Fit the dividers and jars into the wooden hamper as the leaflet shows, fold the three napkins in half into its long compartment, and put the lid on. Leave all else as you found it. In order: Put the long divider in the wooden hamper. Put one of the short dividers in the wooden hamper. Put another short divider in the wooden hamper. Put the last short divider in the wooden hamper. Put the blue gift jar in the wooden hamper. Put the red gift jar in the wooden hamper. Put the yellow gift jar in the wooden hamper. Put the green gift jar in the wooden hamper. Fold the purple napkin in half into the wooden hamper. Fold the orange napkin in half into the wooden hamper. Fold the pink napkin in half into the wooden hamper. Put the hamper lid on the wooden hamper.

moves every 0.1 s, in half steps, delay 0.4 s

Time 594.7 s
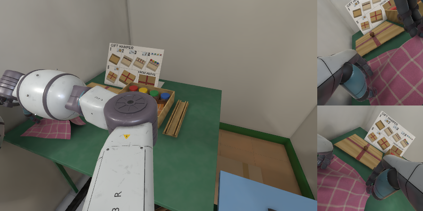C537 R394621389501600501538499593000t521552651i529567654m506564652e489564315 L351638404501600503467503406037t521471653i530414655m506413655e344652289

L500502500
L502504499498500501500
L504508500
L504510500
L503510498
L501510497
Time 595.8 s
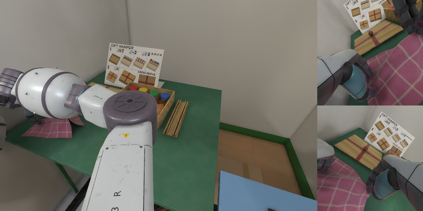C537 R393620389501600501538499593000t521552651i529567654m506564652e489564315 L352640403500600502467502406037t521471653i530414655m506413655e344653289

L501502502t500495499i500503499m500502499
Lt501485496i500510497m500505498
Lt502476492i499515495m500508497
Lt502481494i499512497
Lt501492498i500505499
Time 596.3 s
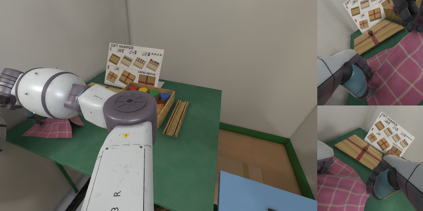C537 R393620389501600501538499593000t521552651i529567654m506564652e489564315 L352642403501600502467502406027t522466654i530419655m506419655e344654288

Lt500499500i500502500m500500501
Lt500502501i500500501
L501500502t499504502i500499501
Lt499505502m500499501
Lt499504502i500498501
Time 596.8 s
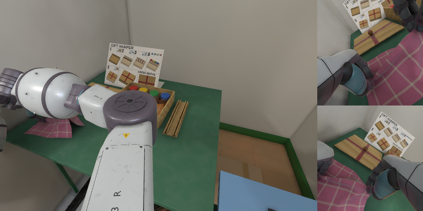C537 R393620389501600501538499593000t521552651i529567654m506564652e489564315 L352642403500600502467502406000t523449650i530430652m506428652e344654288

Lt500503501
Lt500509502i500493502m500495501
Lt500508501i500494501
hold
hold
L498498501t500496500i500505500m500504500
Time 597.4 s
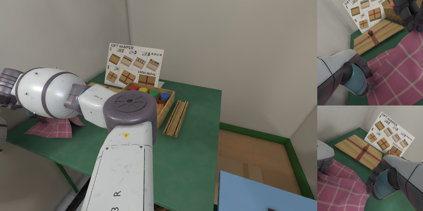C537 R393620389501600501538499593000t521552651i529567654m506564652e489564315 L352642403501600502467502406008t522455652i530428654m506426654e344654288

Lt500495500m500505500
L501496502498500501500i500506500m500505500
L501498502t500496500i500506500m500505500
Lt500497500i500506500m500505500
Lt500496501i500506500m500506500
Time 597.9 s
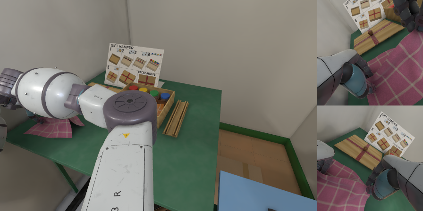C537 R393620389501600501538499593000t521552651i529567654m506564652e489564315 L352642404500600502467502406015t521460653i530425655m506424655e344654288

Lt500496500i500507499m500506499
Lt500495500i500507499m500506500
Lt500494499m500505500
Lt500493499m500505500
Lt500491498i500507498m500502499
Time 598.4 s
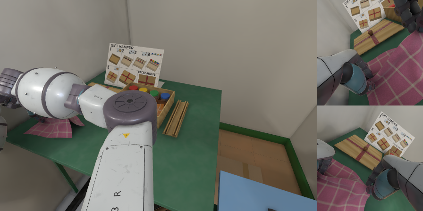C537 R393620389501600501538499593000t521552651i529567654m506564652e489564315 L352641404500600501467501406001t522454654i530433655m506432655e344653289

L500500500t501480493i499515494m501505497
L500498500t503470488i499521491m501509495
L500496500t503468487i498522490
L498492501
L497488502
L497484502i496521491
